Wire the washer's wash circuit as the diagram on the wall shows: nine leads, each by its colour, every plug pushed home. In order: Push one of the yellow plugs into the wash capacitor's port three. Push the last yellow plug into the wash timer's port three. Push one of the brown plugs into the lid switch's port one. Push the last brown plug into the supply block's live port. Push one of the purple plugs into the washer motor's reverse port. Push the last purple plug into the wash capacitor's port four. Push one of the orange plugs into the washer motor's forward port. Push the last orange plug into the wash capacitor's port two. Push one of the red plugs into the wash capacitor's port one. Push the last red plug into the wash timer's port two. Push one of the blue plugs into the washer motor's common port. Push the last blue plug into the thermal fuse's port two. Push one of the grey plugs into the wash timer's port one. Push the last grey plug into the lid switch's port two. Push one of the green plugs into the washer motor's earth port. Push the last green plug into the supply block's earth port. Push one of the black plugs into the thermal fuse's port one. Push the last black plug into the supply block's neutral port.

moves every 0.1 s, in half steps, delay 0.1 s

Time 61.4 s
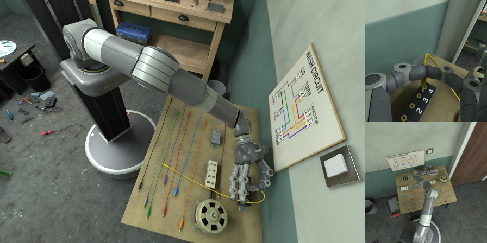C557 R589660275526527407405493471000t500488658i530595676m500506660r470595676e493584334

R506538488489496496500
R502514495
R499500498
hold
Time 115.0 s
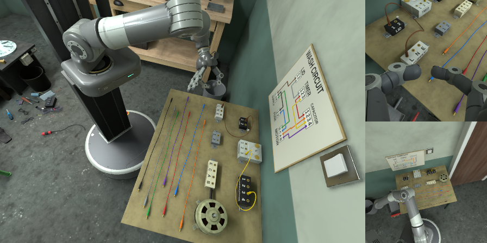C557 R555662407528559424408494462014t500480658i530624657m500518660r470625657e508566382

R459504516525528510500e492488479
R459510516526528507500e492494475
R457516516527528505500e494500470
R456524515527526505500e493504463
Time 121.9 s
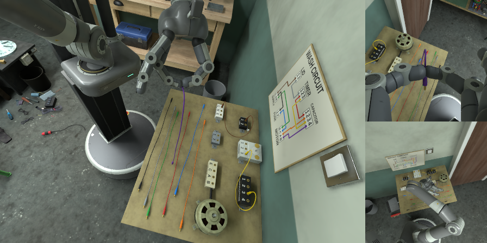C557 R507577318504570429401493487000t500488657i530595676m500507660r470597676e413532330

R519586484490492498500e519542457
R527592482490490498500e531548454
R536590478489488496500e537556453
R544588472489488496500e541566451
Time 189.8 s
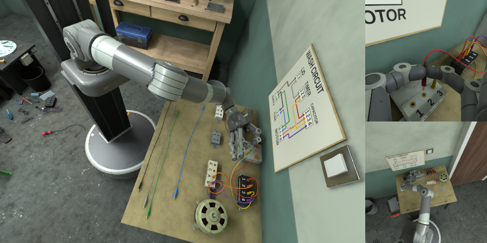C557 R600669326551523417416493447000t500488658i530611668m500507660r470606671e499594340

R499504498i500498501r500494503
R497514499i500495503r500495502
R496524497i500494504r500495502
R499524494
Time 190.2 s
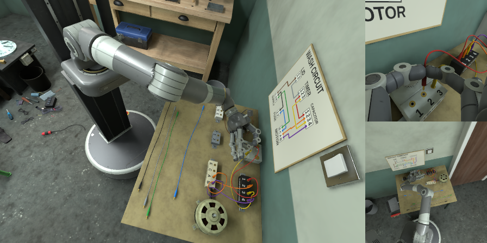C557 R600671325551523417416493446000t500488658i530608670m500507660r470598675e499595340

R501520493
R500512500
R496504506i500501499
R491502513
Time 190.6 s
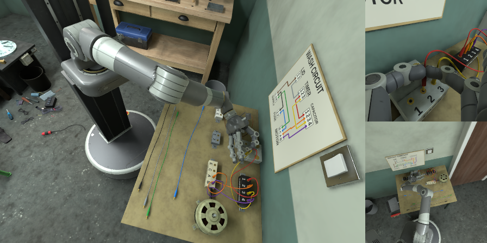C557 R600675325551523417416493447000t500488658i530603673m500507660r470595676e500597340

R486504518t500507496i500501499m500489493
R485506523t500508495i500498501m500487492
R486510522t500510494i500497502m500485491
R492512515t500511493i500496502m500483489
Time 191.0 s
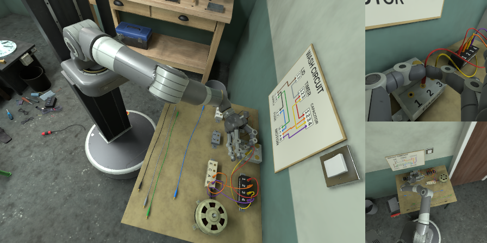C557 R598674327551523417416494447000t500487659i530604672m500507660r470595676e500597340

R496512506t500513492i500498501m500481488
Rt500513491m500480487
Ri500499500
hold
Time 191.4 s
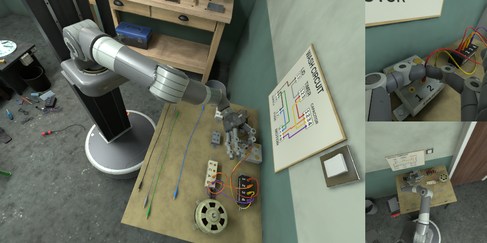C557 R597675329551522417416494447000t500487659i530600674m500507661r470595676e500598341

hold
R496518506t500515490i500497501m500477484
R495524509t500517488m500474481
R495532509i500496501e503522496
R494538505t500518487m500473480
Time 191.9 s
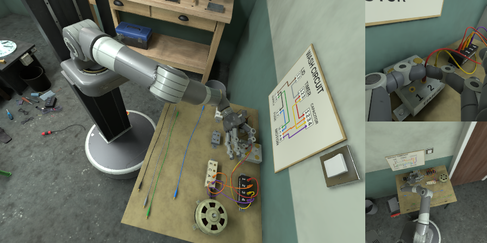C557 R597675329551521417416494447000t500488659i530597675m500507661r470595676e500598341

R495536507
hold
hold
R494512510t500517488m500474481r500499501
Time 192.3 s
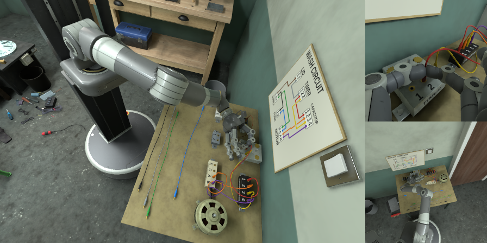C557 R597676328551521417416494447000t500488659i530594676m500508661r470595676e500600341

R494498510t500516489m500475483
R495496509502500504500t500511491i500508497m500483487r500507497
R495496509t500500496i500520490m500499495r500518490
Rt500493499i500524486m500510498r500523486
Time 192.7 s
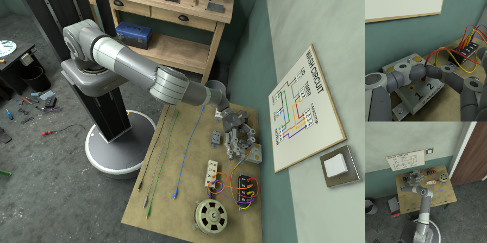C557 R597676329551523417416493447000t500488660i530596675m500507662r470596676e500598340

Rt500492499i500518488m500512499r500517489
R496498506t500492499i500509493m500512501r500514489
Rt500496499m500506501r500509492
Ri500505496m500501500
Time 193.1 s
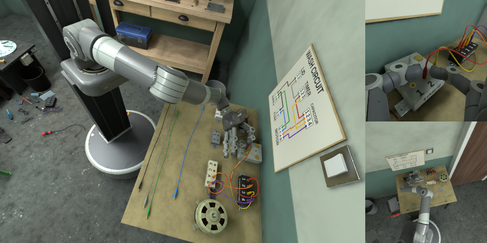C557 R596676330551523417416493446014t500480658i530618663m500518660r470620661e500598340

R498496501t500501500i500505495m500499500
R489480514504500503500
R480462532509502505500i500504496
R473442544515504508500
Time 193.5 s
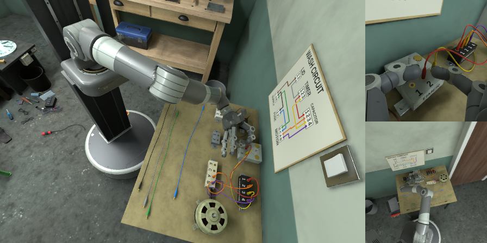C557 R595673332550525417416493446014t500480658i530620661m500518660r470624657e499594339

R468434553520506513500i500505496
R459446567525512515500i500505496e491448504
R450464580528518516500i500505496e500456518
R446474586528520516500i500502498e508456530
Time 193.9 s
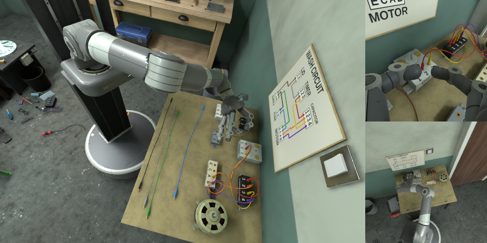C557 R588662343544540420414494449014t500480658i530623658m500518660r470624657e497584339

R445478589527520514500e509456533
R444488587528520513500e507460532
R448496585530518512500e506466530
R448506585530518512500e507476528
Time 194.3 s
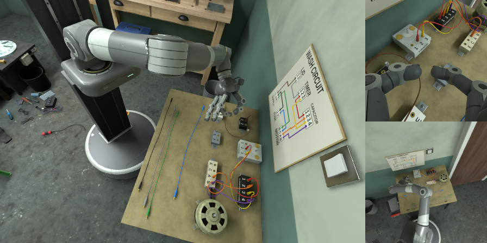C557 R574658364527563427408495462014t500480658i530625657m500518660r470624657e498572347

R447516583530520512500e510488524
R449528583529518510500e511500517
R448538581529518510500e512512512
R448546581529518508500e512520507
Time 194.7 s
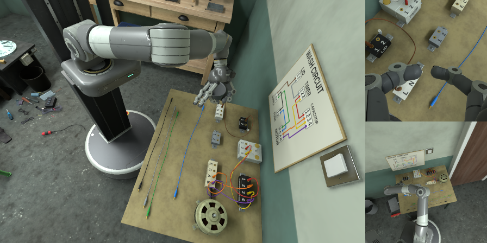C557 R563661381514577438404495472014t500480658i530625657m500518660r470624657e499571350

R450550580530516508500e510524502
R450552580530516508500e509532496
R454546574529516504500e507534492
R471528545519510502500e504522494
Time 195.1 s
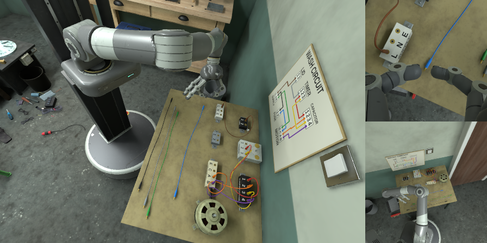C557 R551672399503589455402494483014t500480658i530625657m500518660r470624657e502576351

Re500508496
hold
R500500500
R500504496503500501500
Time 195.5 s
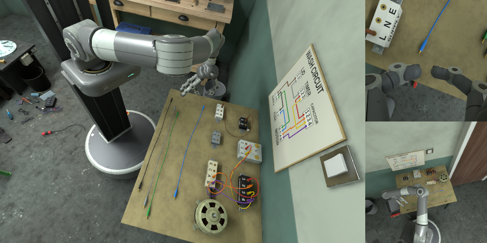C557 R548676405500593462401495487014t500480658i530625657m500518660r470624657e502578350

R501526462514502506500
R505550429528504511500e456572404
R504556427529504510500e450580406
R502550448521504506500e460564437
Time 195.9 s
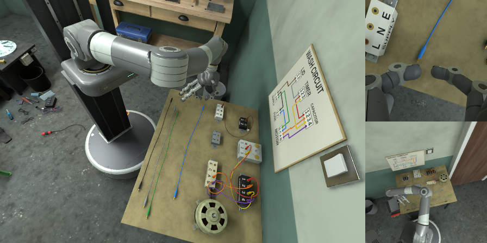C557 R548683395494597475401491488014t500480658i530625657m500518660r470624657e495590335

R500542478510502502500e481546469
R501534493e500532496
R501520497
Rt500501502m500496500
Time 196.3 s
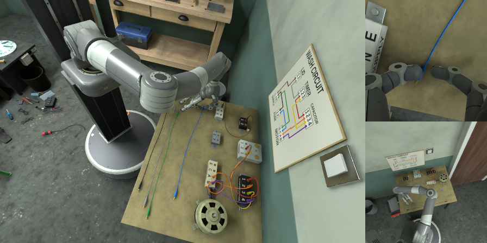C557 R549691391492598482401490488011t500483655i530625657m500518660r470624657e492597331

Rm500495500
Rm500495500
R495510498t500500504m500495500
R495510498499500503500m500495500
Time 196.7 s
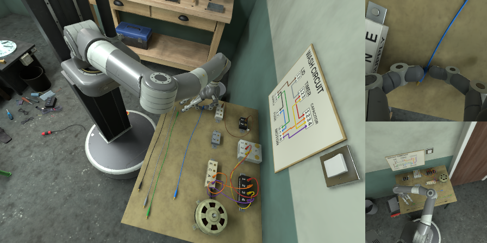C557 R549691391493598482401490488006t500484654i530625657m500514660r470624657e492597331

Rt500500504m500495500
Rt500500503m500495500
Rt500501504m500500499
Rt500501503
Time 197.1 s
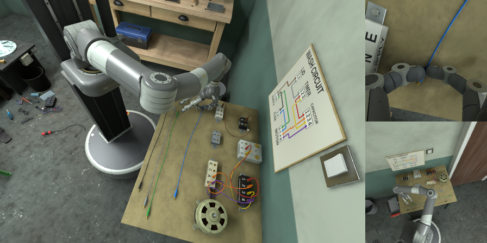C557 R549691391492598482401490488000t500486655i530625657m500510660r470624657e492597331

hold
Rt500501503
hold
hold
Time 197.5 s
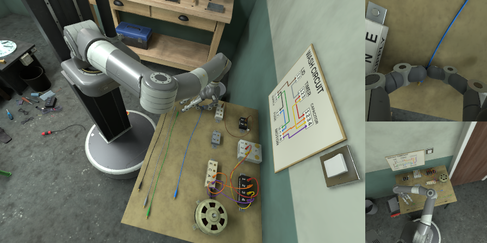C557 R549691391492598482401490489000t500489654i530625657m500511660r470624657e492597331

Rt500500504
Rm500500501
R496508502
Rt500497502i500499501m500495498r500499501
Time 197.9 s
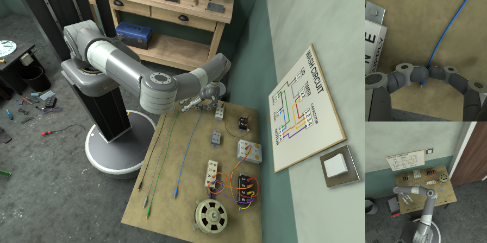C557 R549691390492598482401490488000t500492654i530625657m500512660r470624657e492597331

Rt500501500i500494505m500488493r500496503
R496504502t500505497i500493506m500481488r500494505
R498494501t500507497i500493506m500481488r500492506
R501478502i500492506r500492506
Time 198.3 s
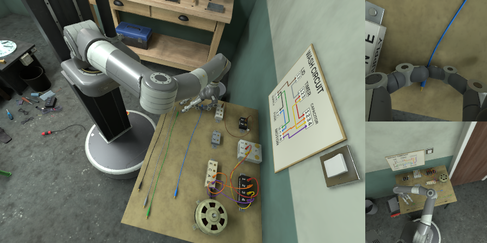C557 R548691390492598482401489488000t500492654i530621660m500510660r470621659e492597331

R501458502t500506498i500492506m500485491r500492506e499472503
R498448501t500507497i500492506m500484490r500492505e496466502
R499466498i500492505m500483489r500492505e495476498
R499488498t500508496i500492505r500492505
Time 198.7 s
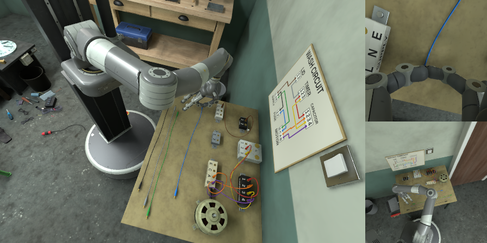C557 R549682391492598482401490488000t500492655i530611668m500509659r470611667e491591331

Ri500492505r500494504
Ri500492504r500494504
R501494502t500507496i500494503r500495503
R501460506t500502498i500502498m500490493r500503499
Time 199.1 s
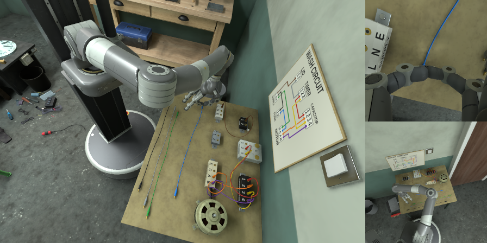C557 R548682391491598482401489489000t500492655i530601673m500509659r470603671e491590331

R499430516499500498500t500493501i500516490m500501498r500515491e495448509
R493446537493500495500t500487503i500520486m500510501r500517489e511454528
R493486550483498493500t500487503i500516489m500511501r500516489e532464551
R496518551474498493500t500491502i500512491r500511491e549476574
